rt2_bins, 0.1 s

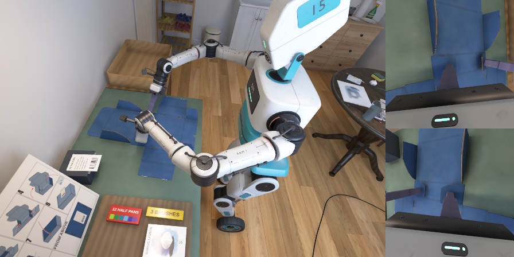R 606 -76 40, 24 39 -89, -7 -91 -42, 0. L 611 77 25, 22 -41 -88, 2 -90 43, 0. Base. Camera 398 709 826, -3 -67 -74, -99 -8 11

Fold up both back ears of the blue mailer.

0 128 130 126 128 128 128 254 128 128 128 128 128 128 254 128 128 128
